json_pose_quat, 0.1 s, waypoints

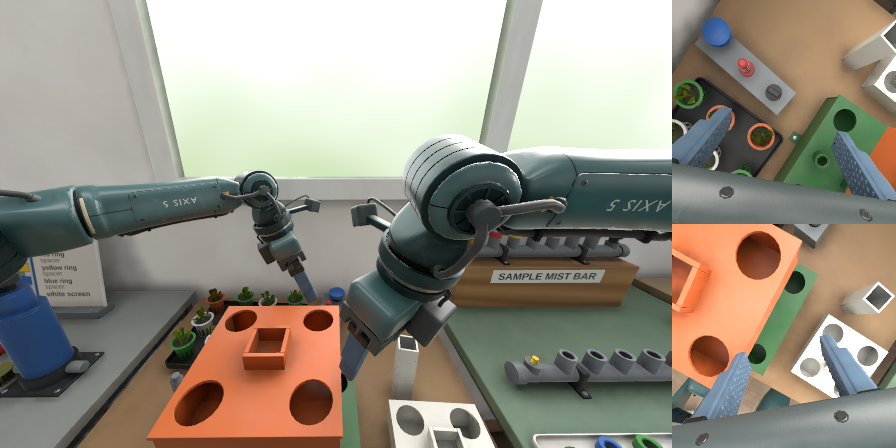R 334 -45 270, 22 19 -96, 66 -75 0, 68. L 540 66 226, 13 -33 -94, -93 -36 0, 99. Base. Head 0 20. Camera 122 0 501, 94 0 -34, 0 -100 0
{"right": {"position": [0.334, -0.045, 0.270], "rotation": [0.051, -0.924, -0.352, -0.139], "gripper": 0.068}, "left": {"position": [0.540, 0.066, 0.226], "rotation": [0.101, 0.812, -0.556, 0.148], "gripper": 0.099}, "base": [0.000, 0.000, 0.000], "head": [-0.002, 0.350]}

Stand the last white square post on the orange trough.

{"right": {"position": [0.329, -0.103, 0.210], "rotation": [0.084, -0.861, -0.478, -0.154]}, "left": {"position": [0.522, -0.030, 0.209], "rotation": [0.114, 0.737, -0.653, 0.130], "gripper": 0.059}, "head": [-0.001, 0.369]}
